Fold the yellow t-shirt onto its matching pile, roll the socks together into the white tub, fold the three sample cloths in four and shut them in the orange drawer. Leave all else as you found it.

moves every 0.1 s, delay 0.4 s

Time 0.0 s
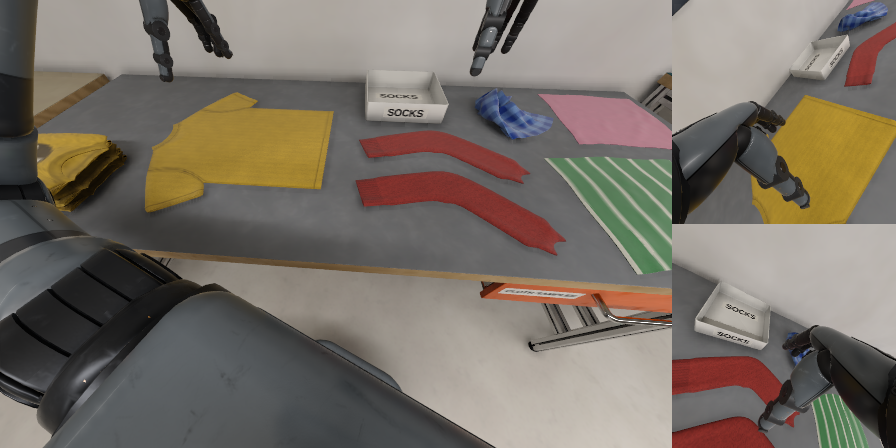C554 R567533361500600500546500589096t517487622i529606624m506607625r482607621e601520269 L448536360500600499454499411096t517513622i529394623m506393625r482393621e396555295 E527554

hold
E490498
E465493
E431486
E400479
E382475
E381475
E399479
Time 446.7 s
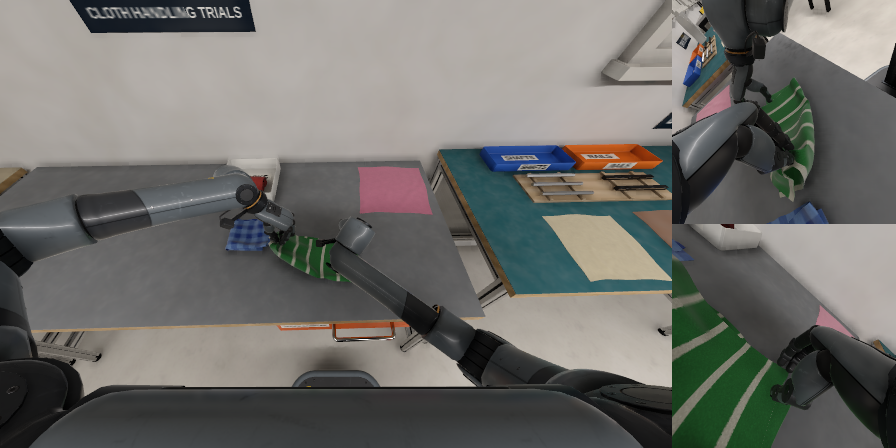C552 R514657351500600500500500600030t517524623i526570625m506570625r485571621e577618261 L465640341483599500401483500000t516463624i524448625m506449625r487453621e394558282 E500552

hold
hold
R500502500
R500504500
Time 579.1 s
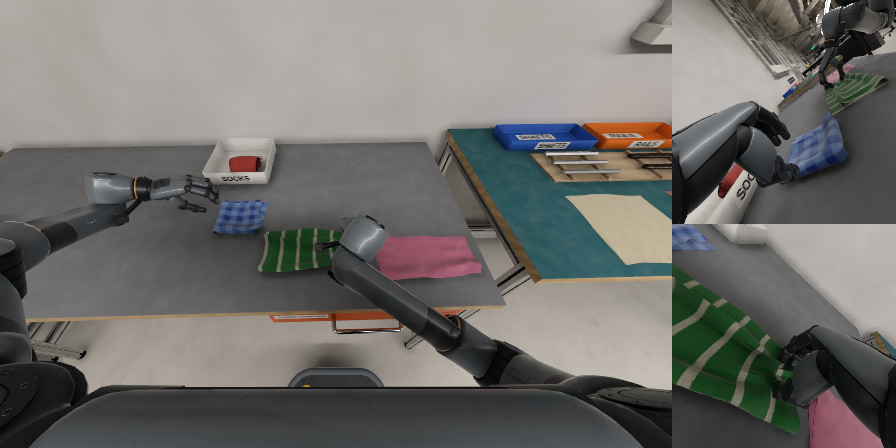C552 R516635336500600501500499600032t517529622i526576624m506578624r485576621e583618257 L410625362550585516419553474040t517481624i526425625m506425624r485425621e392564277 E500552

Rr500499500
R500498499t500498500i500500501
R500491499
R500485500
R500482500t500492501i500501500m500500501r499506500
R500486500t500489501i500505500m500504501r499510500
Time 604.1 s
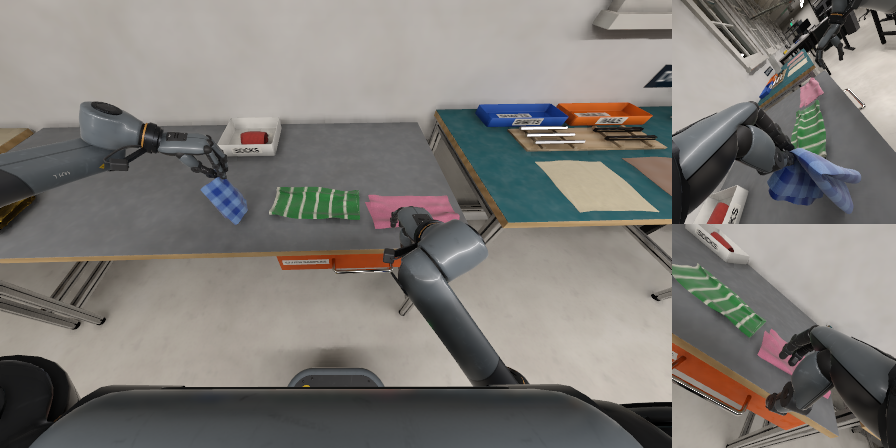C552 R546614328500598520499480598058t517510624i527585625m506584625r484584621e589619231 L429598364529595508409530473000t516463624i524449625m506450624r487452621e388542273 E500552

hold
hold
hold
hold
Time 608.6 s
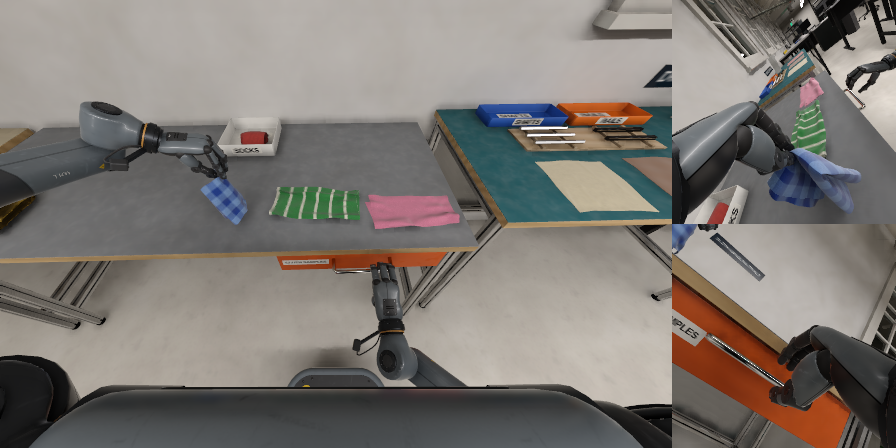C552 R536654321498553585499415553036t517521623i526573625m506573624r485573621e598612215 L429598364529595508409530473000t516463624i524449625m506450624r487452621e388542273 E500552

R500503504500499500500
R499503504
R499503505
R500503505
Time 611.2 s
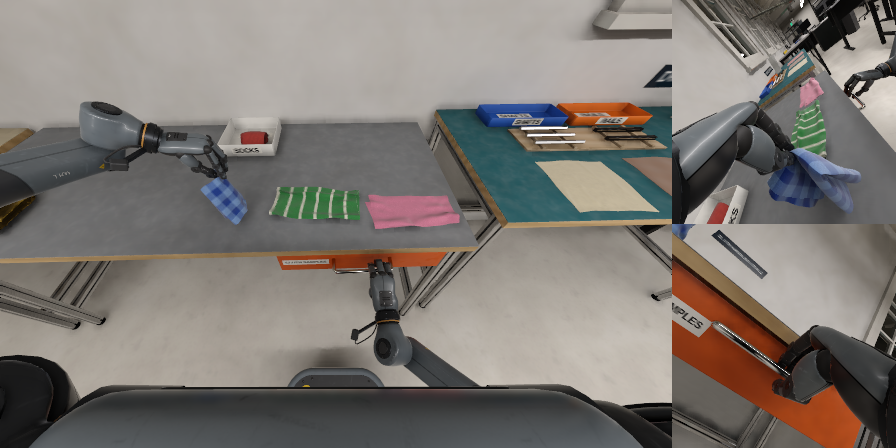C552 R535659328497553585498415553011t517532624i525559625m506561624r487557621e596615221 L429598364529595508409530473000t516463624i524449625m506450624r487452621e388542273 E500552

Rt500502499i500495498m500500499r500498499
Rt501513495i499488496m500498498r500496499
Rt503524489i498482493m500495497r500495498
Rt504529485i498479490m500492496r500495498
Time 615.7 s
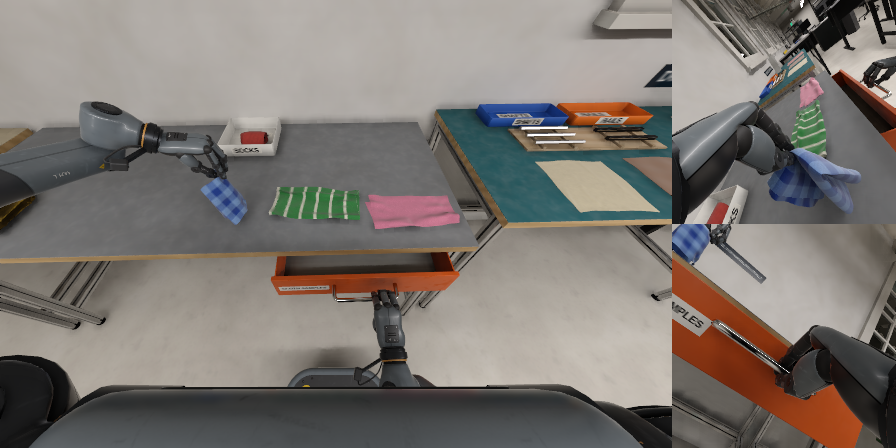C552 R536659305497553585498415553000t517541622i524553625m506551623r487554621e600609210 L429599364529595508409530473000t516463624i524449625m506450624r487452621e388542272 E500552

R500498476
R500498476
R500498477
R500498477
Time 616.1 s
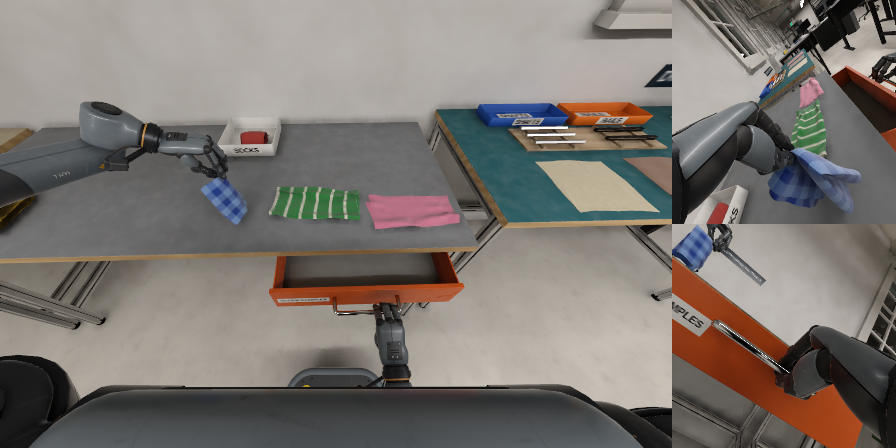C552 R536659296497553585498415553000t517541622i524553625m506551623r487554621e602606206 L429599364529595508409530473000t516463624i524449625m506450624r487452621e388542272 E500552

R500498478
R500498478
R500498479
R500498481
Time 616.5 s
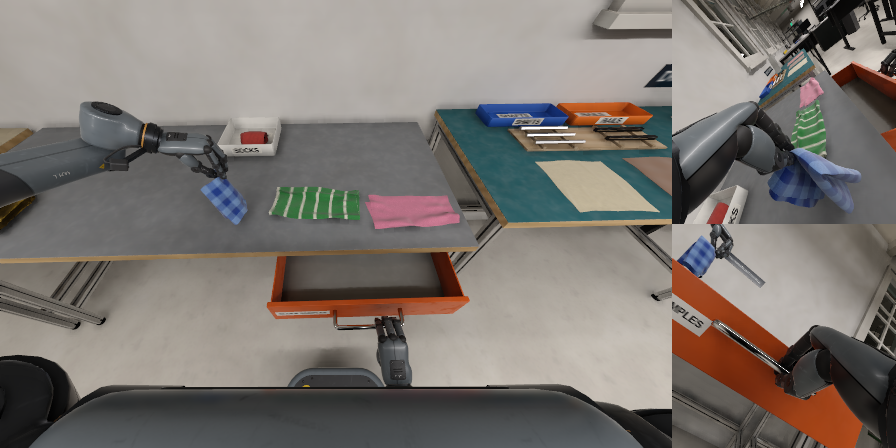C552 R536660287497553585498415553000t517541622i524553625m506551623r487554621e603603202 L429599364529595508409530473000t516463624i524449625m506450624r487452621e388542272 E500552

R500498482
R500498483
R499497485
R499498487
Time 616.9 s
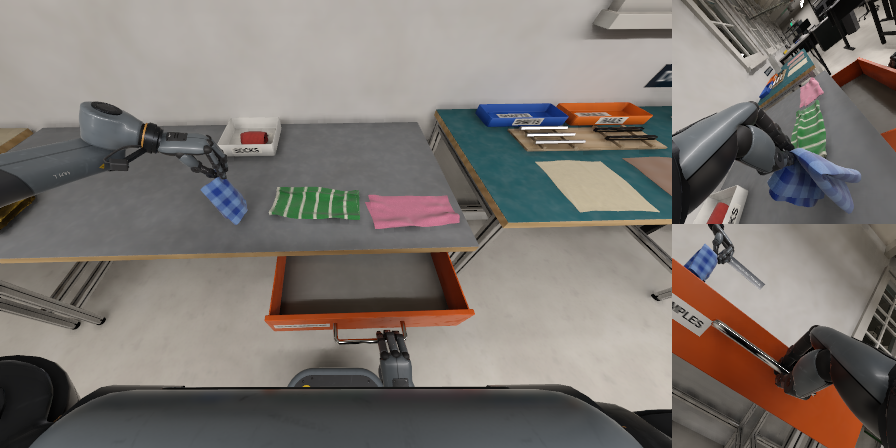C552 R536660279497553585498415553000t517541622i524552625m506551623r487554621e603601199 L429599364529595508409530473000t516463624i524449625m506450624r487452621e388542272 E500552

R499498491
hold
hold
hold
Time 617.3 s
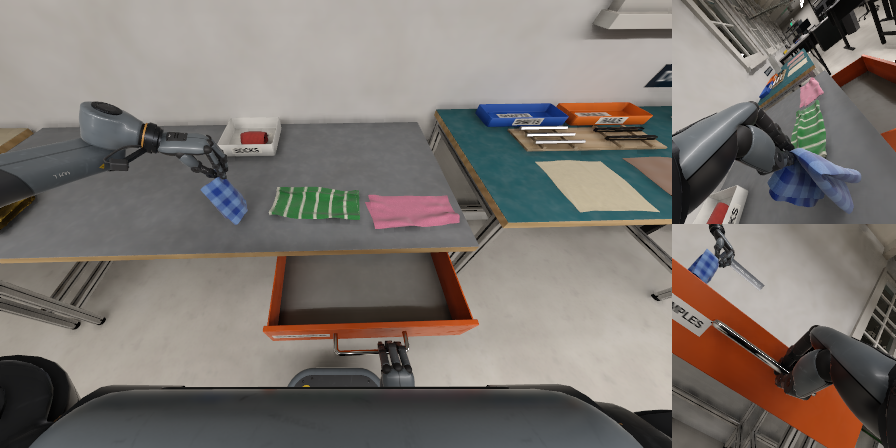C552 R537659273497553585498415553000t517541622i524552625m506551623r487554621e604599197 L429598364529595508409530473000t516463624i524449625m506450624r487452621e388542272 E500552

R500500500
hold
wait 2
Rt503518492i499487494m500497498r500498499
Rt501504499i500497499m500499500r500499500
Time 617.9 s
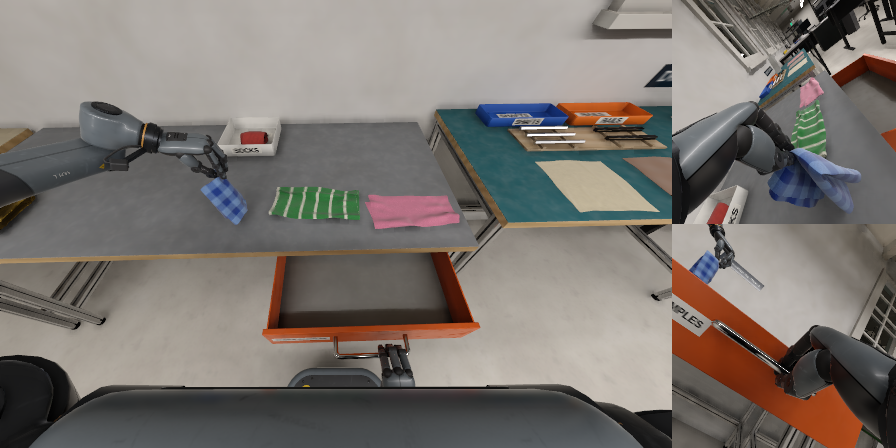C552 R537660272497553585499415553000t517541622i524552625m506551623r487554621e604599197 L429598364529595508409530473000t516463624i524449625m506450624r487452621e388542273 E500552

Rt500499500i500501500m500501500r500501500
Rt500499500i500501500m500502500r500502500
Rt500499500i500502500m500503500r500502500
Rt500498500i500502500m500503500r500503500
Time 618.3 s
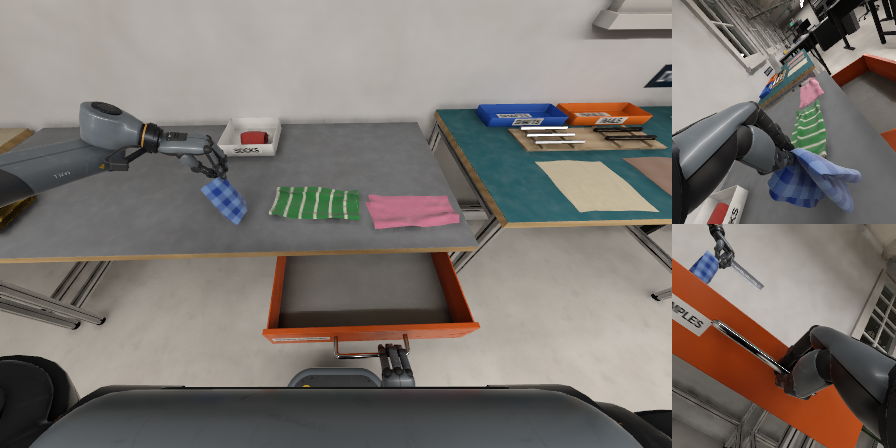C552 R537660272497553585499415553000t517541622i524552625m506551623r487554621e604599197 L429598364529595508409530473000t516463624i524449625m506450624r487452621e388542273 E500552

Rt500493500i501509500m500508501r499507500
Rt500486500i501514499m500513501r499509500
Rt500483501i502516500m500515501r499513500
Rt500489501i501511500m500512501r499510500
Rm500507501r499507500
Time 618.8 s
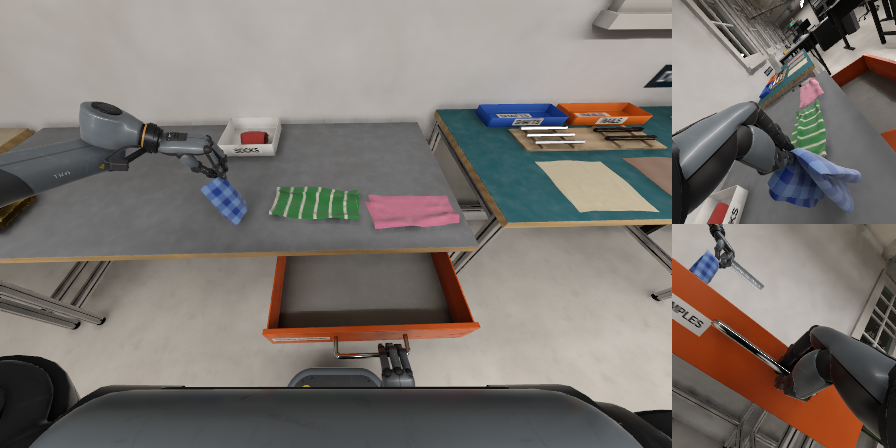C552 R537660272497553585498415553000t517538623i524555625m506554623r487557621e604599197 L429598364529595508409530473000t516463624i524449625m506450624r487452621e388542273 E500552

hold
Rr500502500
Rm500501500
hold
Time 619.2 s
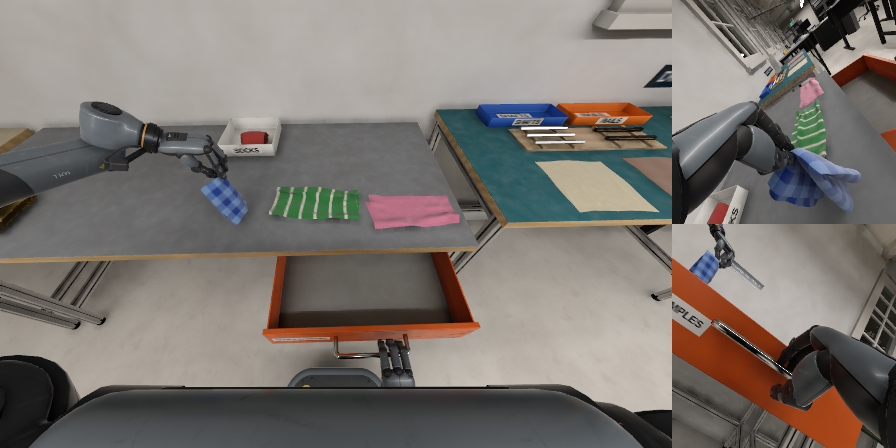C552 R537660272497553585498415553032t517522623i526571625m506570624r485570621e604599197 L429598364529595508409530473000t516463624i524449625m506450624r487452621e388542273 E500552

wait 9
Re498499496
Re490495483
R499499500e482492473
R499499499e477491470
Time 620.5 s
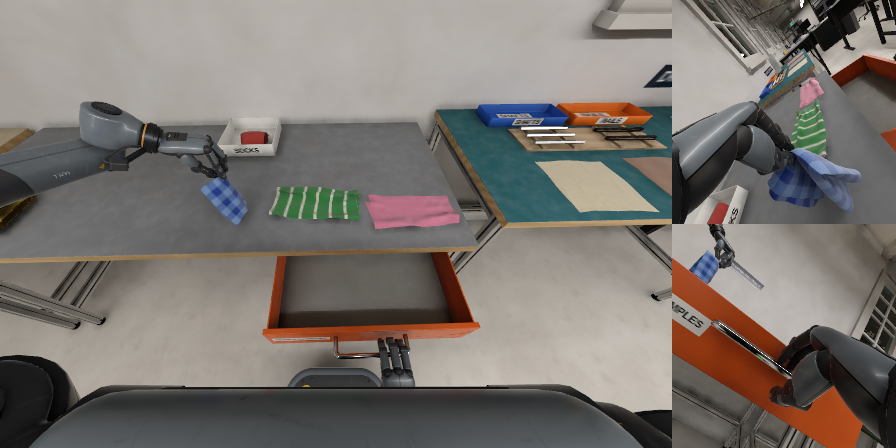C552 R537660272497553585498415553036t516521624i526573625m506573625r485573621e604599197 L429598364529595508409530473000t516463624i524449625m506450624r487452621e388542273 E500552

Re475491471
Re473491473
Re471490475
Re469490478
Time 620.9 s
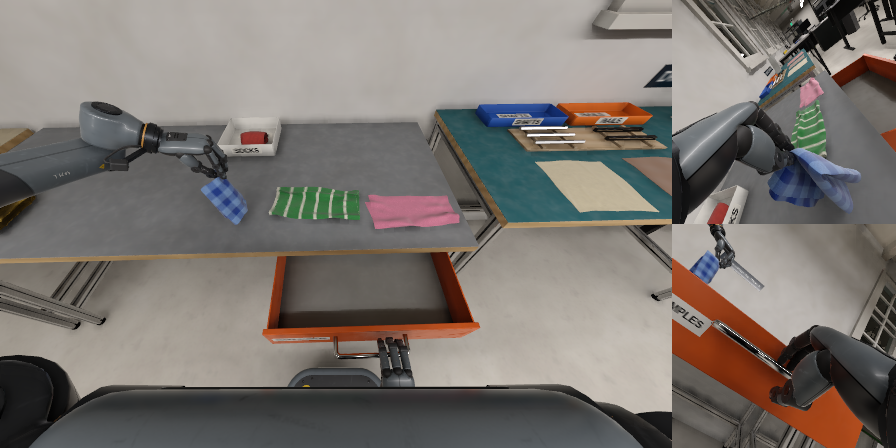C552 R536660272497553585498415553036t516521624i526573625m506573625r485573621e600597190 L429598364529595508409530473000t516463624i524449625m506450624r487452621e388542273 E500552

R500500499e470491481
R500496494501500501500e484491487
R500491487502500501500
R501489484503500500500
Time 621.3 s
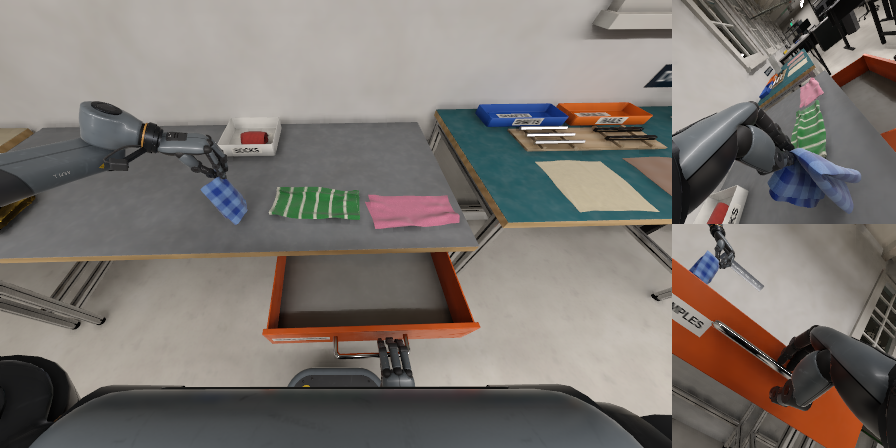C552 R537659272498553585498415553036t516521624i526573625m506573625r485573621e588593179 L429598364529595508409530473000t516463624i524449625m506450624r487452621e388542273 E500552

R501490484504500500500
R500484489509500500500
R500476496514501500500
R500472501514501501500e510503506
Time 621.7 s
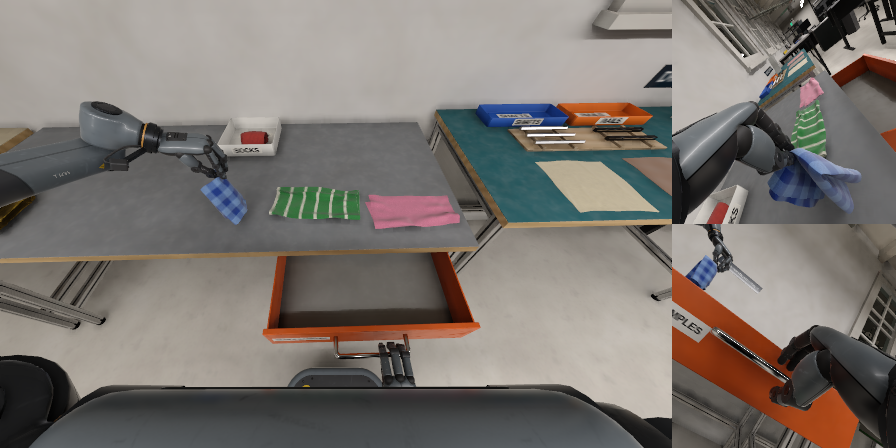C552 R537657268497551586499414551036t516521624i526573625m506573625r485573621e581589173 L429598364529595508409531473000t516463624i524449625m506450624r487452621e388542273 E500552

R501473503511500501500e517502508
R502474510507500500500e522502510
R503474519505500500500e524504514
R503476526503500500500e526506518
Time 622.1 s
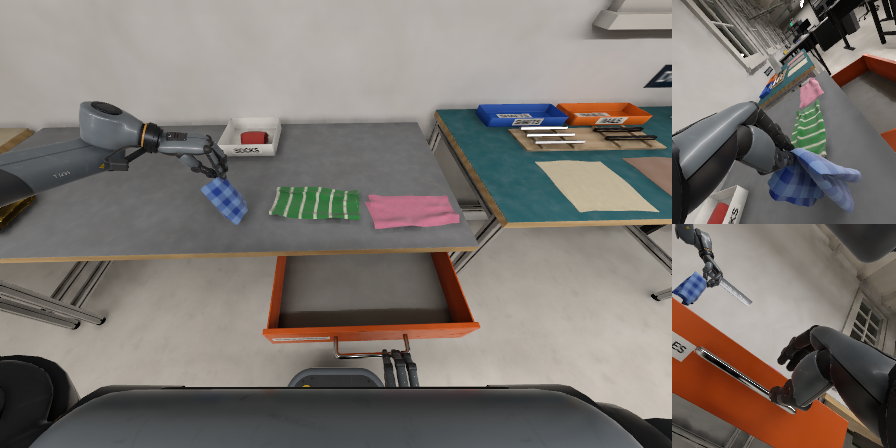C552 R537648265498538592499408538036t516521624i526573625m506573625r485573621e582587172 L429598364529595508409531473000t516463624i524449625m506450624r487452621e388542273 E500552

R504478531e526508522
R505481532e525508524
R505483531e524507525
R506484532498499500500e522505524
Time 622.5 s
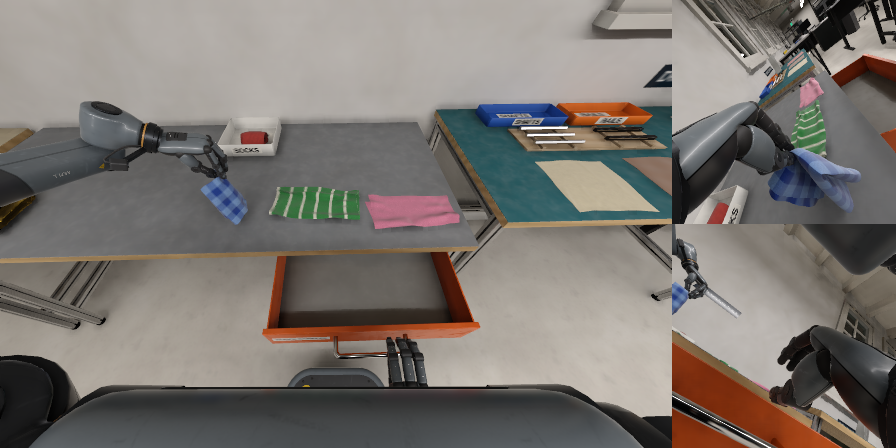C552 R538636271498529596500404529036t516521624i526573625m506573625r485573621e591588176 L429598364529595508409530473000t516463624i524449625m506450624r487452621e388542273 E500552

R507485533495499500500e517501517
R508486534493499500500
R509487534491498499500
R509487533491497499500
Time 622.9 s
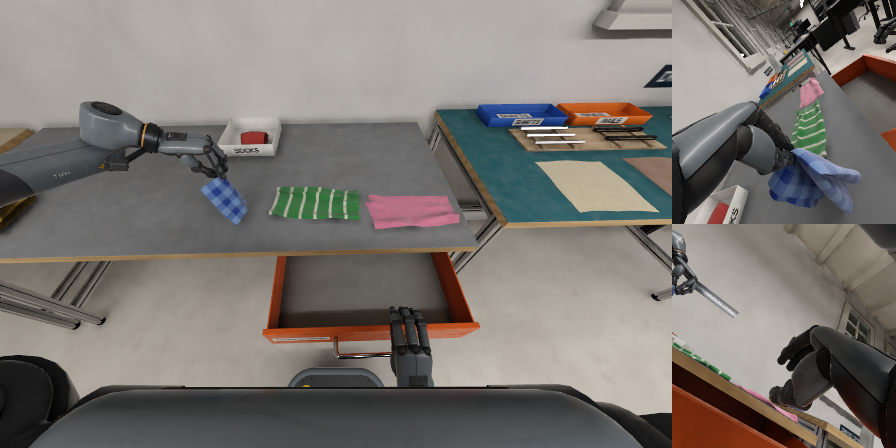C552 R540628284497529596500404529036t516521624i526573625m506573625r485573621e602591186 L429598364529595508409530473000t516463624i524449625m506450624r487452621e388542273 E500552

R510488533490497499500
R511489532490497499500e504499504
R511489529491497500500
R507492518494498500500
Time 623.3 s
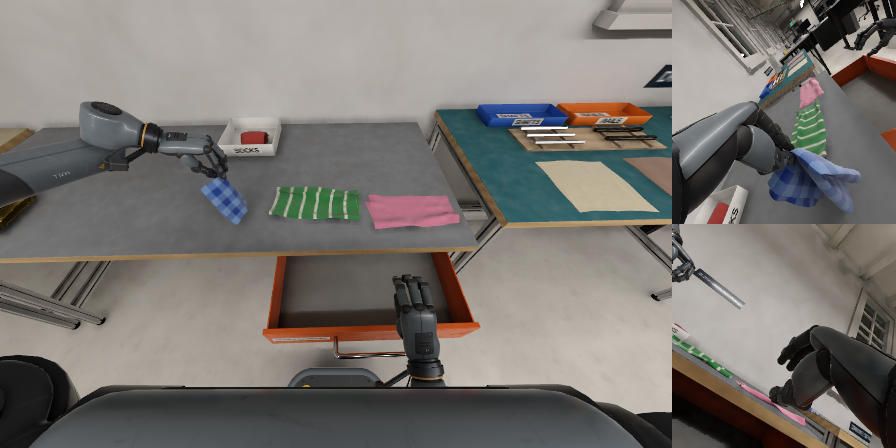C552 R543623299495540592498408540036t516521624i526573625m506573625r485573621e608591193 L429598364529595508409531473000t516463624i524449625m506450624r487452621e388542273 E500552

R503497507
R501500501
hold
hold
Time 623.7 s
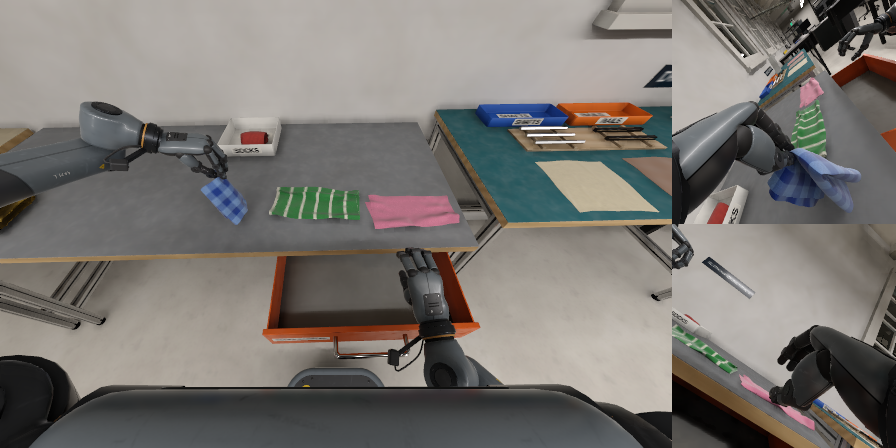C552 R547618312491552585495415552036t516521624i526573625m506573625r485573621e611591195 L429598364529595508409530473000t516463624i524449625m506450624r487452621e388542273 E500552

R507497513496497499500 L507498494
R513494525492494499500 L513496488500501501500
R515491529490493499500 L516495484500501502500
R515490528489492498500 L518495482
R514490526489490497500 L520495480499501501500
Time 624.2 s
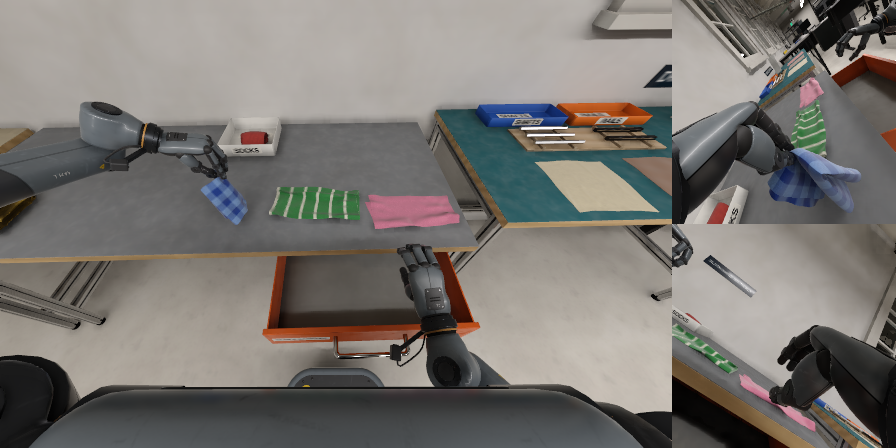C552 R547618313491553584495415553036t516521624i526573625m506573625r485573621e611591196 L429598364529595508409530473000t516463624i524449625m506450624r487452621e388542273 E500552

R514490525490489497500 L521496479499501502500
R514491525490489497500 L523496480500501502500
R514493525489489496500 L526496479500501502500
R513493524490490496500 L528497478499502501500
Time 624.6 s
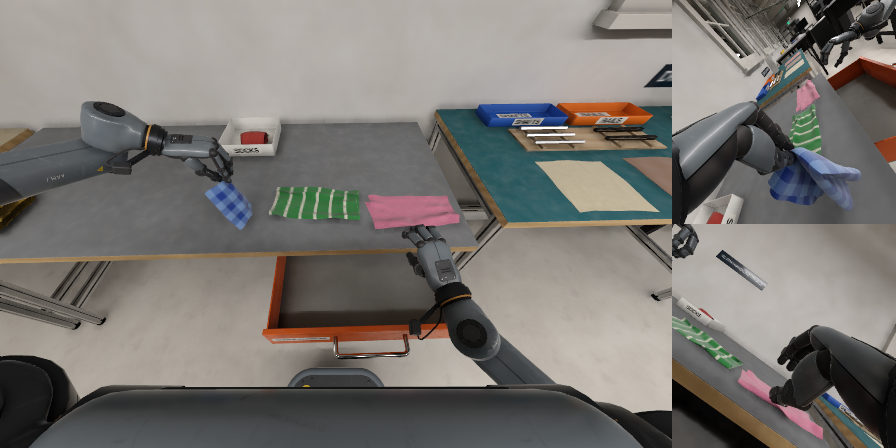C552 R553616324484565575487424563036t516521624i526573625m506573625r485573621e613592200 L436597358528596508408529474000t516463624i524449625m506450624r487452621e386539268 E500552

R512493523491490496500 L528497478499502501500
R511494522492489495500 L530498478499501501500
R510495521492489495500 L532499478500501502500
R510496521492490495500 L534501477
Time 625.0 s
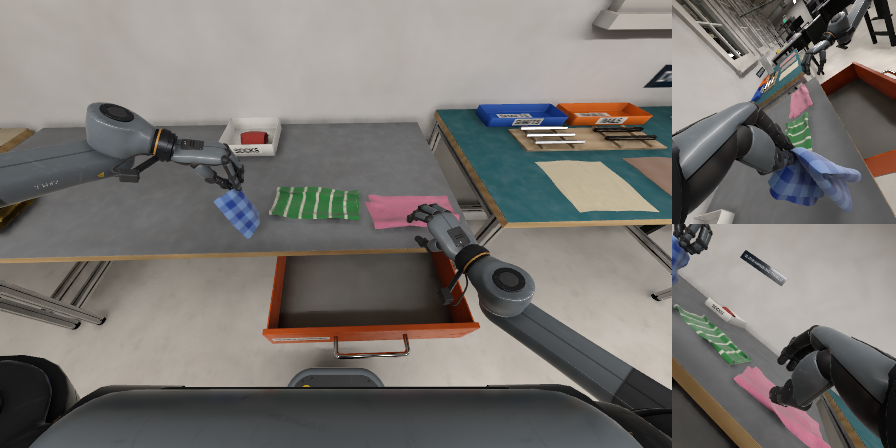C552 R558612334476576560471436571036t516521624i526573625m506573625r485573621e628578218 L446595349525597507407526475000t516463624i524449625m506450624r487452621e384536262 E500552

R510496520493490495500 L535501477499502501500
R509496519493489495500 L537501477499502501500
R508497519493489495500 L539501477499502501500
R509497519494489495500 L539502478499501501500
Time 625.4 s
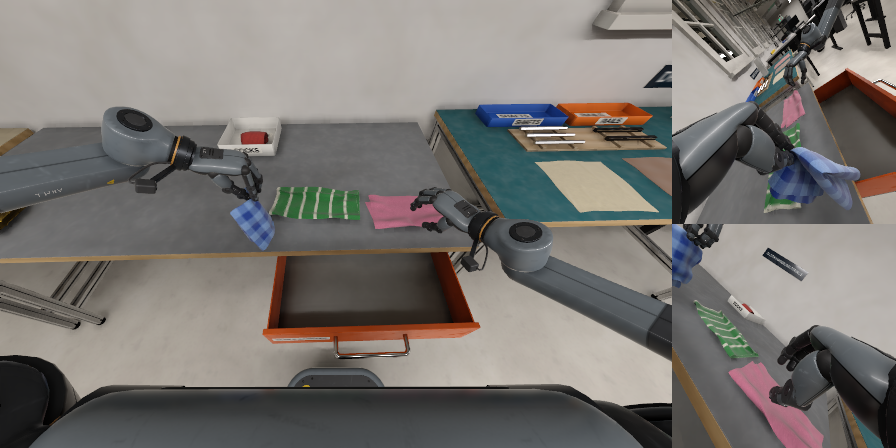C552 R563610343473585545455447572036t516521624i526573625m506573625r485573621e635562233 L459594340522597506406523476000t516463624i524449625m506450624r487452621e384534260 E500552

R508496518494488495500 L540502479500501501500
R507497517495488494500 L541503480500502501500e510496522
R506497516495488494500 L541503482
R505498515495488494500 L540502485499501501500
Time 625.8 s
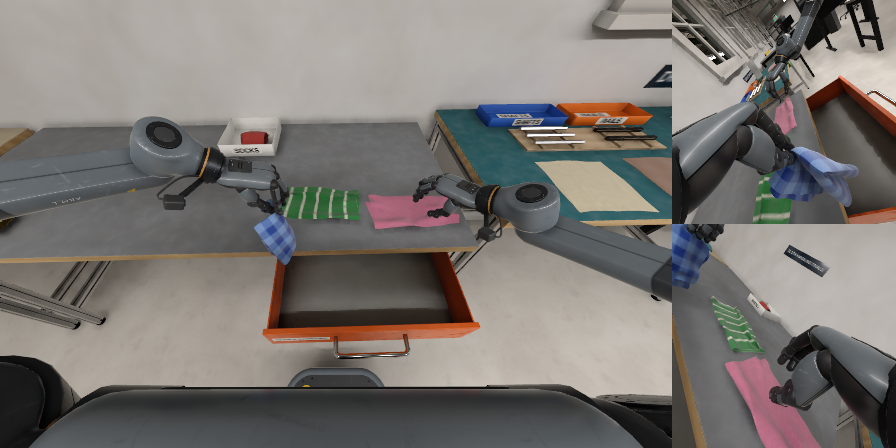C552 R567609351473591531440459569036t516521624i526573625m506573625r485573621e635554246 L475595330520598505405521478000t516463624i524449625m506450624r487452621e385534262 E500552

R504499515496488494500 L540503487499501501500
R504499515496488494500 L541505488500501501500
R503499514496488494500 L541508489500501501500
R503499513497488494500 L540511491500501501500
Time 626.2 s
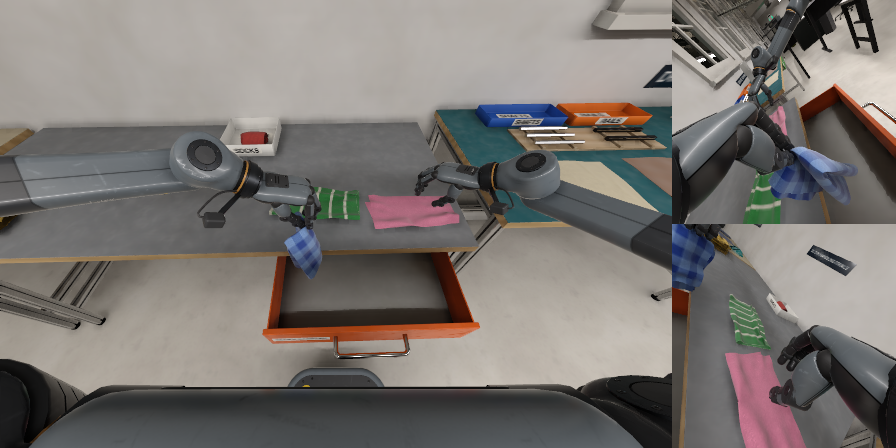C552 R570608358477595519425470560036t516521624i526573625m506573625r485573621e632555257 L492596321518598504404519480000t516463624i524449625m506450624r487452621e389533271 E500552

R503500512498487494500 L540514491500501501500
R502500511498487494500 L539516492
R502501511498488494500 L537517493499500501500e548478525
R502501511498488494500 L535518494e553474520
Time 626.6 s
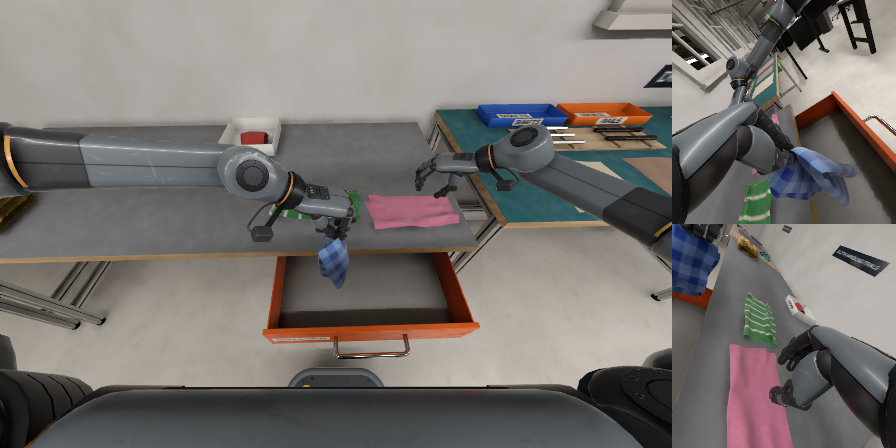C552 R572608364483598509413481546036t516521624i526573625m506573625r485573621e627558269 L510599316516599503403516481000t516463624i524449625m506450624r487452621e399529286 E500552

R501501510499487494500 L532518496e552478515
R500501509499487494500 L528519498e547486512
R499501508499488494500 L525519499e543492509
R499500505500492496500 L522520499
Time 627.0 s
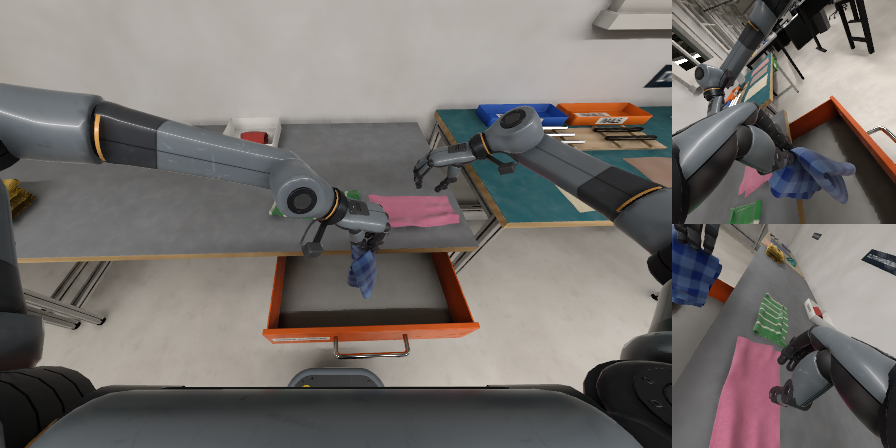C552 R573608369490599503405490529036t516521624i526573625m506573625r485573621e621559280 L526606313514599502403514482000t516463624i524449625m506450624r487452621e418523299 E500552

R500500501 L520521500
R501500499500500500500 L518521499e525511507
L516520499
L512520501
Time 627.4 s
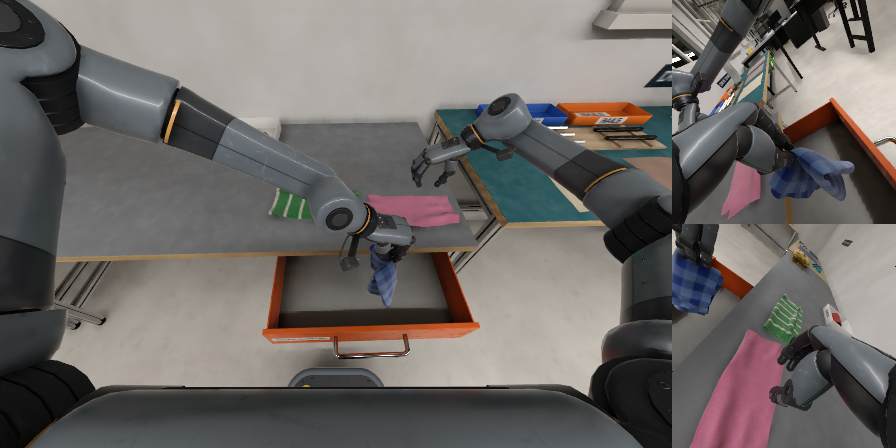C552 R574609373499600500401499511036t516521624i526573625m506573625r485573621e613559290 L539614312513599502403514482000t516463624i524449625m506450624r487452621e439517305 E500552

L510517501
L506510500
hold
L500500499
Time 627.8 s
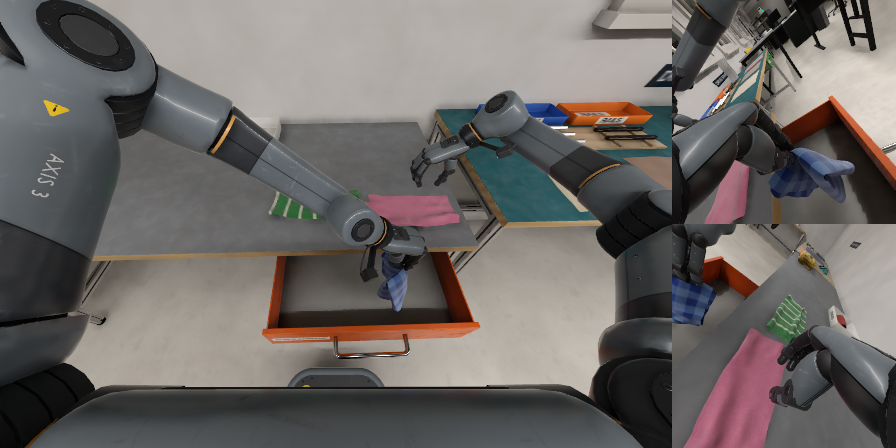C552 R574609374500600500400500508036t516521624i526573625m506573625r485573621e612559291 L547623312513599502403514482000t516463624i524449625m506450624r487452621e450520308 E500552

hold
L500500500
hold
hold
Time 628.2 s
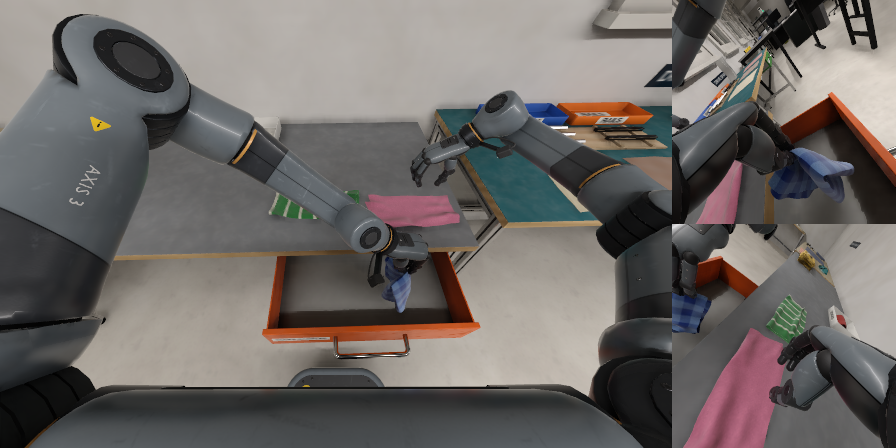C552 R574609373500600500400500508036t516521624i526573625m506573625r485573621e612559290 L550628312514599502403514482000t516463624i524449625m506450624r487452621e455524309 E500552

hold
hold
hold
hold
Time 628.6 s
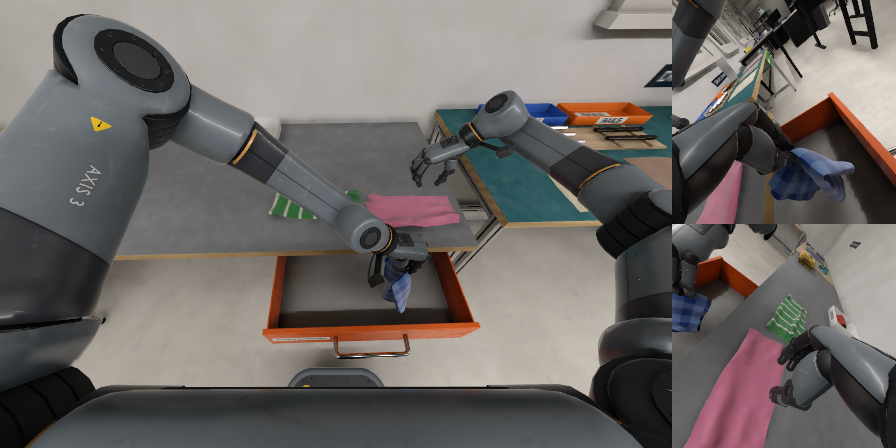C552 R574609373500600500400500508036t516521624i526573625m506573625r485573621e612559290 L550628312514599502403514482000t516463624i524449625m506450624r487452621e455524309 E500552

hold
hold
hold
hold
